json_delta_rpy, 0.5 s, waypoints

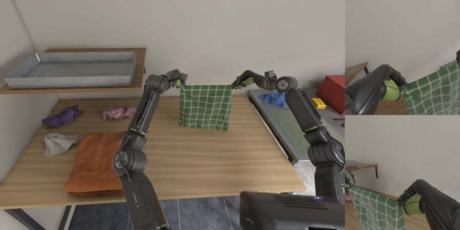R 710 -132 311, 24 68 -69, 93 4 37, 0, tips 14 44 124, 21 51 126, 4 51 126, -13 47 122, -28 49 110. L 711 124 315, 34 -50 -80, -90 7 -42, 0, tips 16 -52 119, 23 -55 125, 4 -57 126, -13 -51 122, -28 -52 109. Base. Camera -47 225 777, 76 -6 -65, -6 -100 1

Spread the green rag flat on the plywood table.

{"right": {"position": {"x": 8.1, "y": -15.3, "z": -6.9}, "rotation": {"roll": -3.9, "pitch": -1.8, "yaw": -0.2}, "thumb": {"thumb_x": 5.0, "thumb_y": 30.9, "thumb_z": -15.9}, "index": {"index_x": -2.2, "index_y": -19.1, "index_z": -8.3}, "middle": {"middle_x": 0.5, "middle_y": -9.8, "middle_z": -4.7}, "ring": {"ring_x": 0.0, "ring_y": 0.5, "ring_z": 0.0}, "little": {"little_x": 0.1, "little_y": 0.3, "little_z": 0.0}}, "left": {"position": {"x": 8.8, "y": -13.0, "z": -6.8}, "rotation": {"roll": -3.3, "pitch": 0.4, "yaw": -1.4}, "thumb": {"thumb_x": 2.6, "thumb_y": -14.9, "thumb_z": -8.3}, "index": {"index_x": -2.5, "index_y": 15.5, "index_z": -6.9}, "middle": {"middle_x": 0.8, "middle_y": 8.6, "middle_z": -4.4}, "ring": {"ring_x": 0.0, "ring_y": -0.3, "ring_z": 0.0}, "little": {"little_x": 0.0, "little_y": 0.1, "little_z": 0.0}}, "base": {"forward": 0.0, "left": 0.1, "turn_left": 0.0}}
